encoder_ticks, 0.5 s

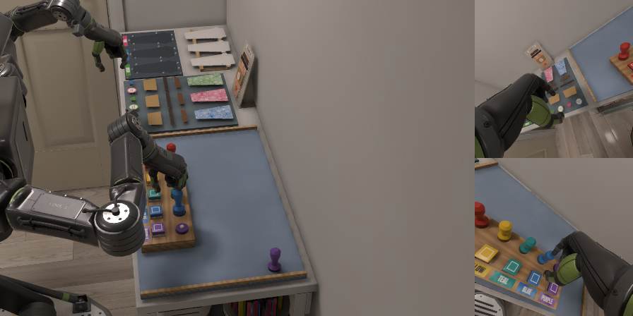R joints 91 32 -85 121 -119 92 -93, 435 -60 926, -6 2 -100, 100 0 -6, 24, tips 15 18 124, 15 71 124, 6 43 74, -10 40 66, -22 39 59. L joints 104 101 -70 135 88 -88 41, 316 383 1029, 0 -1 -100, -99 -13 0, 27, tips 15 -18 124, 15 -76 126, 6 -44 74, -10 -40 66, -22 -39 59. Torso joints 334. Base. Camera 368 -1354 2046, 14 77 -62, 98 -17 1
3088,2414,1086,3423,692,3100,990,24,15,18,124,15,71,124,6,43,74,-10,40,66,-22,39,59,3237,3193,1257,3579,3055,1042,2517,27,15,-18,124,15,-76,126,6,-44,74,-10,-40,66,-22,-39,59,334,0,0,2048

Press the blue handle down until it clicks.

3102,2412,1098,3403,745,3111,964,29,15,18,124,15,81,127,6,43,74,-10,40,66,-22,39,60,3238,3192,1258,3579,3056,1040,2517,26,15,-18,124,15,-75,126,6,-44,75,-10,-40,65,-21,-39,59,334,0,0,2048
